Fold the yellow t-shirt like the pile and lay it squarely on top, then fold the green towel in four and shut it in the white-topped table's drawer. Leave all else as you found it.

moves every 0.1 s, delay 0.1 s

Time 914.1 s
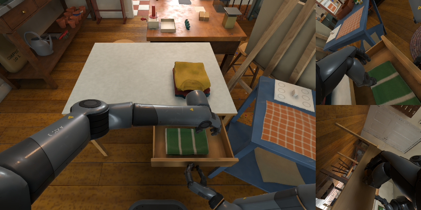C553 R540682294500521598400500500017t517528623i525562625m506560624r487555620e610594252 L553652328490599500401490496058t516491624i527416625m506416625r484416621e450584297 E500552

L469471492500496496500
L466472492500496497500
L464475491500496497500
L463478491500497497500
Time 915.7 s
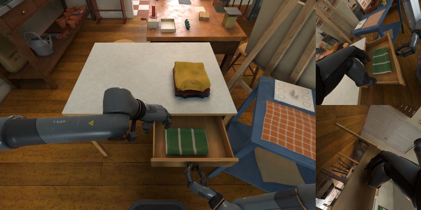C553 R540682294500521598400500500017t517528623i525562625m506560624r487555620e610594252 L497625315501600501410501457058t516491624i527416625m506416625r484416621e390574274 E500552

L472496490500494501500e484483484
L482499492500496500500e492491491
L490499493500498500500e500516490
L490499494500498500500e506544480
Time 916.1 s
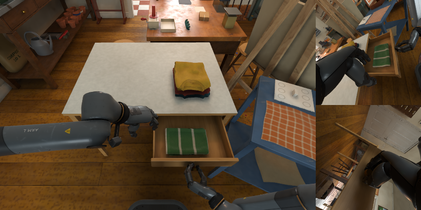C553 R540682294500521598400500500017t517528623i525562625m506560624r487555620e610594252 L486623313500600501414501450058t516491624i527416625m506416625r484416621e380569262 E500552

L494498492501499500500e521575470
L493497491501499500500e543597457
L486497491500497500500e565598448
L481498491500496500500e580581450
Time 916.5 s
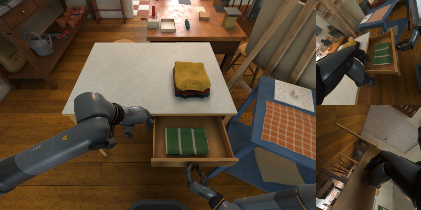C553 R540682294500521598400500500017t517528623i525562625m506560624r487555620e610594252 L481623312501600501416501446058t516490624i527416625m506416625r484416621e395605240 E500552

L482498491501496501500e593562461
L484496491501496501500e599543473
L483495490501496501500e603525484
L480495490502496500500e605509494
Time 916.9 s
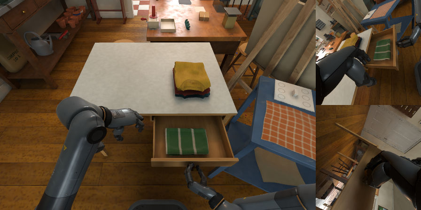C553 R540682294500521598400500500017t517528623i525562625m506560624r487555620e610594252 L472623309500600500420500440058t516490624i527416625m506416625r484416621e435624221 E500552

L484495490501497500500e582499505
L493495493e540497514
Le510500517
L499496498
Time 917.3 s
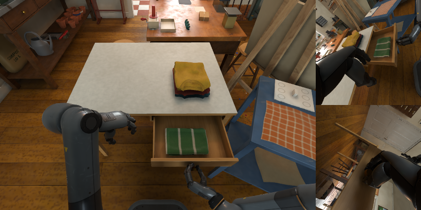C553 R540682294500521598400500500017t517528623i525562625m506560624r487555620e610594252 L467623307500600499422499438058t516490624i527416625m506416625r484416621e456623219 E500552

hold
hold
L500497497
hold
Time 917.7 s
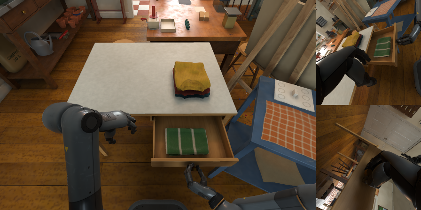C553 R540682294500521598400500500017t517528623i525562625m506560624r487555620e610594252 L468623308500600499422499438058t516490624i527416625m506416625r484416621e456623219 E500552

L500496497
Le507501516
hold
hold
L499497497
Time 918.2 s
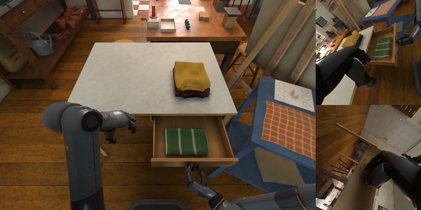C553 R540682294500521598400500500017t517528623i525562625m506560624r487555620e610594252 L468622308500600499422499438058t516490624i527416625m506416625r484416621e458623219 E500552

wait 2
R498498497
R498498499
R498498501
R498498505
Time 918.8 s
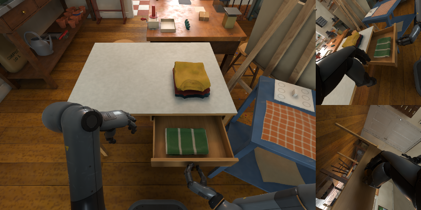C553 R540682295500521598400500500016t517528623i525562625m506560624r487555620e610594253 L468622308500600499422499438058t516490624i527416625m506416625r484416621e458623220 E500552

R499498510
R499498516
R499498521
R498498524
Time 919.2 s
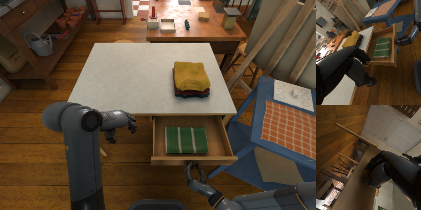C553 R540682298499521598400500499016t517528623i525562625m506559624r487555620e610594255 L468622308500600499422499438058t516490624i527416625m506416625r484416621e458623220 E500552

R498498526 L499498498
R498498526
R498498526
R498498527
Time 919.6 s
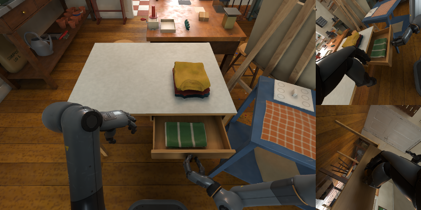C553 R540682306499521598400500499016t517528623i525562625m506559624r487555620e609593257 L468622308500600499422499438058t516490624i527416625m506416625r484416621e458623220 E500552

R499498527
R498498527
R498498527
R498498527
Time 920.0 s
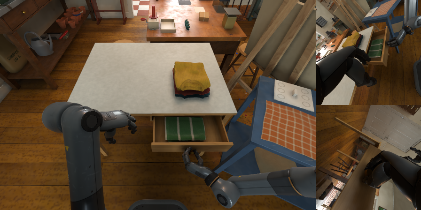C553 R540682315499521598400500499016t517528623i525561625m506559624r487555620e608593261 L468622308500600499422499438058t516490624i527416625m506416625r484416621e458623220 E500552

R498498527
R498498527
R498498526
R498498526
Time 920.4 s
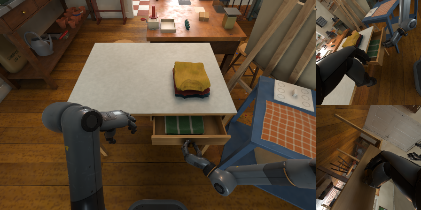C553 R540681325499520598400500499016t517528623i525561625m506559624r487555620e606592264 L468622308500600499422499438058t516490624i527416625m506416625r484416621e458623220 E500552

R498498526
R498498526
R498498526
R498498526
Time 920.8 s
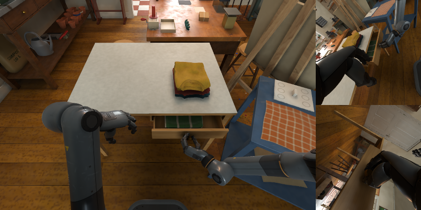C553 R540681335499520598400500499016t517528623i525561625m506559623r487555620e603592269 L468622308500600499422499438058t516490624i527416625m506416625r484416621e458623220 E500552

R498497525
R498497522
R498498519500500501500
R498498516
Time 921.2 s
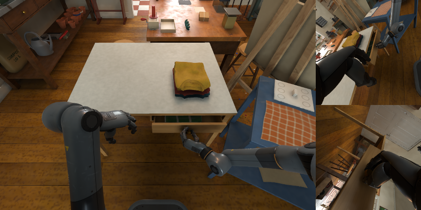C553 R540681343500520598400500499016t517528623i525561625m506559623r487554620e601592271 L468622308500600499422499438058t516490624i527416625m506416625r484416621e458623220 E500552

R498497513
R498497511
R498497509
R498497507
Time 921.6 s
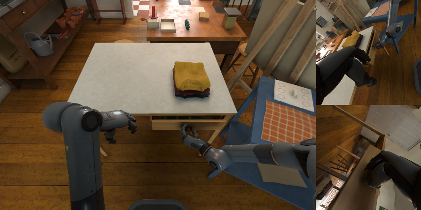C553 R540681347499520598400500499016t517528623i525561625m506559623r487555620e600592273 L468622308500600499422499438058t516490624i527416625m506416625r484416621e458623220 E500552

hold
hold
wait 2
R498498505
R498498506
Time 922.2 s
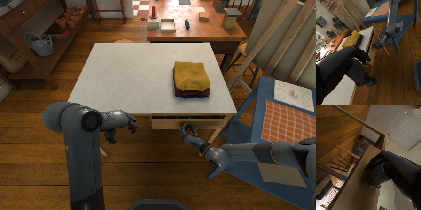C553 R540681347499520598400500499016t517528623i525561625m506559623r487555620e600592273 L468622308500600499422499438058t516490624i527416625m506416625r484416621e458623220 E500552

R498497507
R498497508
R498497509
R498498509
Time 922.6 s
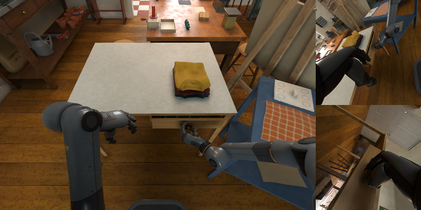C553 R539681349499520598400500499016t517528623i525561625m506559623r487555620e599592274 L468622308500600499422499438058t516490624i527416625m506416625r484416621e458623220 E500552

R498498509
R498498509
R498498509
R498498509
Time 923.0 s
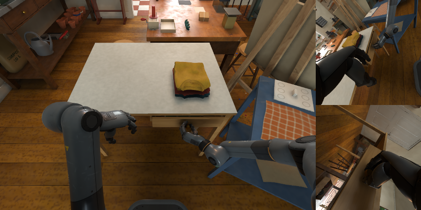C553 R539681352499520598400500499016t517528623i525561625m506559623r487555620e598592275 L468622308500600499422499438058t516490624i527416625m506416625r484416621e458623220 E500552

R498498508
R498498508
R498498508
R498498509
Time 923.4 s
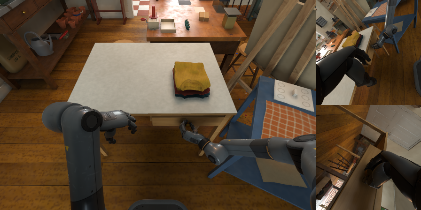C553 R539681354499520598400500499016t517528623i525561625m506559623r487554620e597592275 L468622308500600499422499438058t516490624i527416625m506416625r484416621e458623220 E500552

R498498509
R498498508
R499498508
R499498508
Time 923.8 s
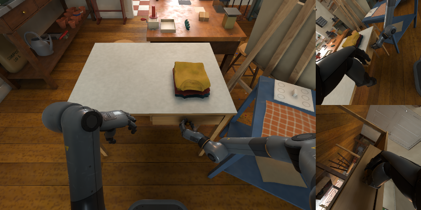C553 R540681356499520598400500499016t517528623i525561625m506559623r487555620e596592276 L468622308500600499422499438058t516490624i527416625m506416625r484416621e458623220 E500552

R498498509
R498498509
R498498508
R499498508
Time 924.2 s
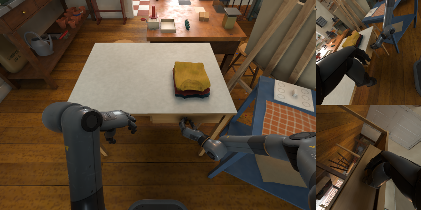C553 R539681358499520598400500499016t517528623i525561625m506559623r487555620e595592277 L468622308500600499422499438058t516490624i527416625m506416625r484416621e458623220 E500552

R499498508
R499498508
R499498509
R499498510i499483494m500494498r500501502
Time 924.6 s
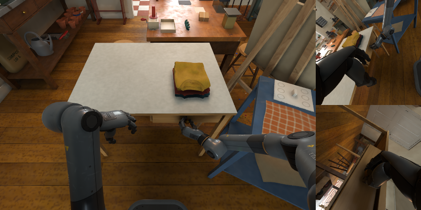C553 R539681359499520598400500499015t517528623i525560624m506558623r487554619e595592278 L468622308500600499422499438058t516490624i527416625m506416625r484416621e458623221 E500552

R499499499500500500500 L500501500500500500500
hold
Ri499482493m500493497
hold
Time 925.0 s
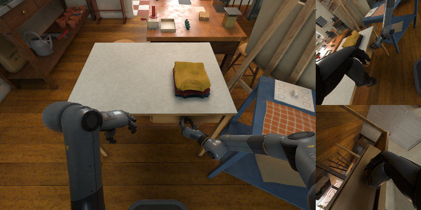C553 R539681358499519598400500499015t517528623i525560625m506558623r487554620e595592277 L468622308500600499422499438058t516490624i527416625m506416625r484416621e458623220 E500552

hold
hold
R498498500498501501500t502520494i499488496m500496498r500501501
R499498499t500505499i500497499m500499500r500501500
R499498499t500499500i500501500m500501500
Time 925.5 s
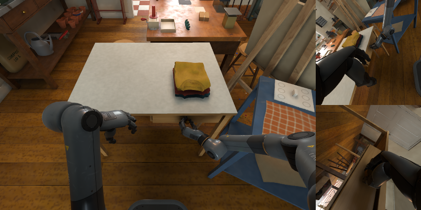C553 R539681358499519598400500499015t517527623i525560625m506558623r487554620e595592277 L468622308500600499422499438058t516490624i527416625m506416625r484416621e458623220 E500552

R499498499499500500500t500499500i500501500m500502500r500502500
Rt500499500i500502500m500503500r500503501
Rt500499500i500502500m500504501r500504501
Rt500495499i501508499m500510501r499512501
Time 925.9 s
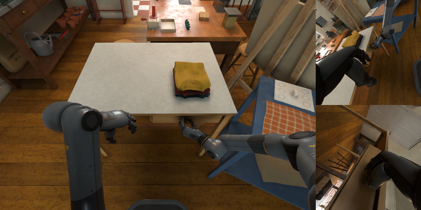C553 R539681358499520598400500499021t517524624i525563625m506559623r487554619e596592277 L468622308500600499422499438058t516490624i527416625m506416625r484416621e458623220 E500552

Rt500490499i501514499m500515501r498519501
Rt500486500i502517500m500522501r498525501
Rt500485500i502517500m500527499r497530500
Rt500488500i501513500m500524499r498526499
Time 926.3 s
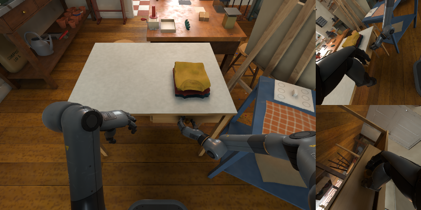C553 R539680358499520598400500499048t517513623i526578625m506577624r485574620e596592277 L468622308500600499422499438058t516490624i527416625m506416625r484416621e458623220 E500552

Rt500494500m500521498r498523497
Rm500502501r498518497
Rm500494501r499512498
Rm500490502r500497502
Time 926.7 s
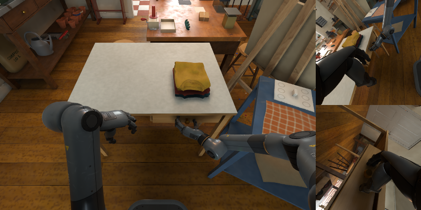C553 R539680358499520598400499499072t517505623i527588624m506597623r482602617e596592277 L468622308500600499422499438058t516490624i527416625m506416625r484416621e458623220 E500552

Rm500490501r501491503
R501501499m500492501r501489503
R501500498m500493501r501491502
R501500494499501500500
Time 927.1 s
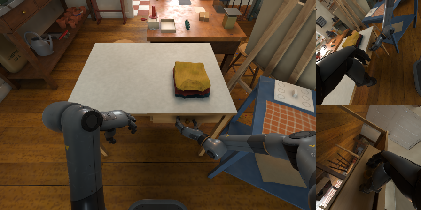C553 R539680358499520598400500499067t517505623i527589624m506588624r483594620e596592277 L468622308500600499422499438058t516490624i527416625m506416625r484416621e458623220 E500552

R501500489498501500500m500498501r500495501
R500500484m500502500r500498500
R500499481498500500500m500504499
R500498478497500500500
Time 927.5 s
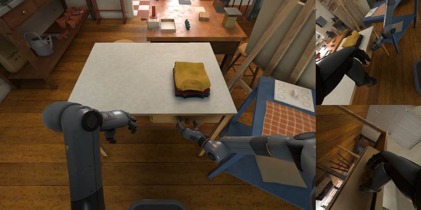C553 R539680353499522597400499500066t517505623i527589624m506586625r484589621e599591275 L468622308500600499422499438058t516490624i527416625m506416625r484416621e458623220 E500552

R500497476497500500500m500502500
R500497476497500500500
R500497477497500500500
R500496477497500500500
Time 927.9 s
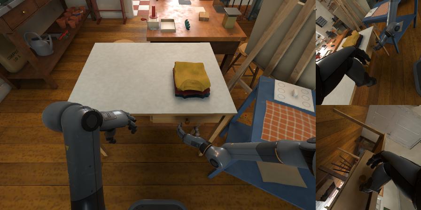C553 R539679345500527596400500500068t517505623i527589624m506589625r484589621e603589272 L468622308500600499422499438058t516490624i527416625m506416625r484416621e458623220 E500552

R500495477498500500500
R501494477498500500500
R502493477497500500500
R502491478497500500500
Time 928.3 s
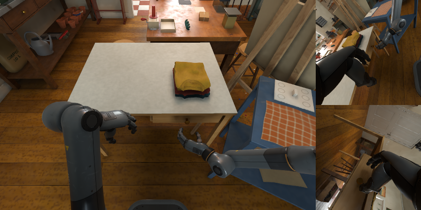C553 R540677334500531595400500500068t517505623i527589624m506589625r484589621e609585267 L468622308500600499422499438058t516490624i527416625m506416625r484416621e458623220 E500552

R503490478497500500500
R503489478497500500500
R503489479498500500500
R503489481498500501500
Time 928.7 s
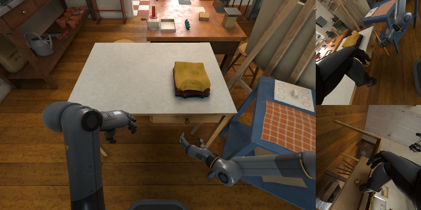C553 R541673326500535594400500500068t517505623i527589624m506589625r484589621e613581264 L468622308500600499422499438058t516490624i527416625m506416625r484416621e458623220 E500552

R503489483498500500500
R503491486498500500500
R502494489
R501496493
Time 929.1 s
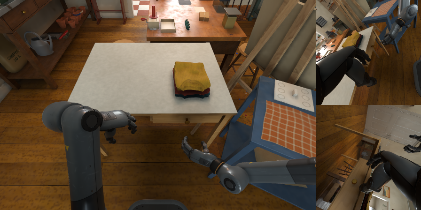C553 R543668319500539592400499500068t517505623i527589624m506589625r484589621e618576260 L468622308500600499422499438058t516490624i527416625m506416625r484416621e458623220 E500552

R501498495500500500500
hold
hold
hold
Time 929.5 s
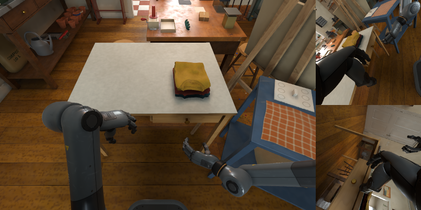C553 R543667317500539592400499500068t517505623i527589624m506589625r484589621e618575259 L468622308500600499422499438058t516490624i527416625m506416625r484416621e458623220 E500552

hold
hold
R500500499
hold
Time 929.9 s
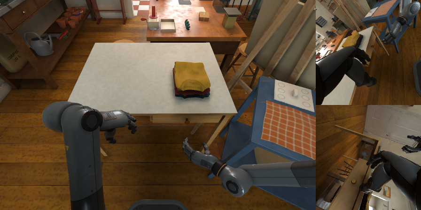C553 R543667317500539592400499500068t517505623i527589624m506589625r484589621e618575259 L468622308500600499422499438058t516490624i527416625m506416625r484416621e458623220 E500552

hold
hold
hold
hold
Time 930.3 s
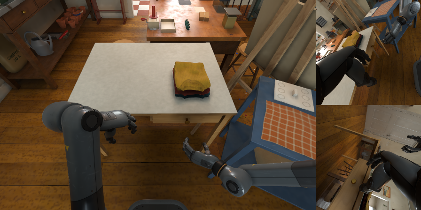C553 R543667317500539592400499500068t517505623i527589624m506589625r484589621e618575259 L468622308500600499422499438058t516490624i527416625m506416625r484416621e458623220 E500552

done
